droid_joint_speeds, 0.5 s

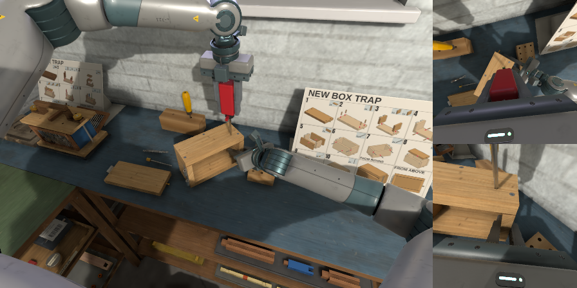R joints 67 41 -90 108 33 -30 43, 687 -39 37, 56 63 -54, 74 -67 0, 19. L joints 115 9 -107 82 -68 78 -117, 650 -29 254, 9 -3 -100, -8 -100 2, 42. Torso joints 712. Base. Camera 131 -166 636, 67 24 -70, 30 -95 -4

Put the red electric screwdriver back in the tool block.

[0.00, 0.00, 0.00, 0.00, 0.00, 0.00, 0.00, 1.00, 0.02, 0.00, 0.01, 0.00, 0.01, 0.02, 0.00, 0.74, 0.000, 0.000, 0.000, 0.000]
